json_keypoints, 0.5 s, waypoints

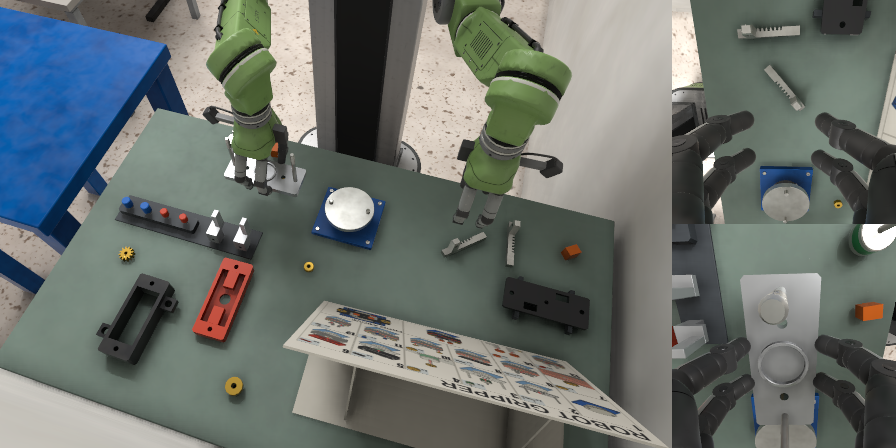R 447 -44 893, 1 -1 -100, -100 0 -1, 52, tips 18 -35 146, 18 33 147, -18 33 147, -18 -35 147. L 439 326 950, 0 0 -100, 100 0 0, 50, tips 18 33 147, 18 -33 147, -18 -33 147, -18 33 147. Base. Camera 887 234 1603, -46 -15 -88, -30 95 -1
{"right": {"points": [446.0, -43.0, 1012.9, 482.9, -43.7, 893.2, 410.5, -43.8, 892.7], "thumb": [18.4, -34.9, 146.4], "index": [18.4, 33.5, 146.7], "middle": [-18.4, 33.5, 146.7], "ring": [-18.4, -34.9, 146.6]}, "left": {"points": [439.4, 325.9, 1069.9, 474.6, 326.3, 949.9, 404.3, 326.3, 949.9], "thumb": [18.4, 33.2, 146.7], "index": [18.4, -33.0, 146.8], "middle": [-18.4, -33.0, 146.8], "ring": [-18.4, 33.1, 146.8]}, "base": [0.0, 0.0, 0.000]}

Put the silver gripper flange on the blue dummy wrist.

{"right": {"points": [447.4, 98.7, 1002.4, 475.5, 98.4, 882.3, 418.2, 98.7, 882.5], "thumb": [18.4, -21.8, 143.4], "index": [18.4, 13.5, 141.7], "middle": [-18.4, 13.5, 141.6], "ring": [-18.4, -13.7, 141.6]}, "left": {"points": [438.7, 326.1, 1070.2, 473.9, 326.2, 950.2, 403.4, 326.5, 950.2], "thumb": [18.4, 33.5, 146.8], "index": [18.4, -33.0, 146.9], "middle": [-18.4, -33.0, 146.9], "ring": [-18.4, 33.0, 146.9]}, "base": [0.2, 0.2, 0.000]}
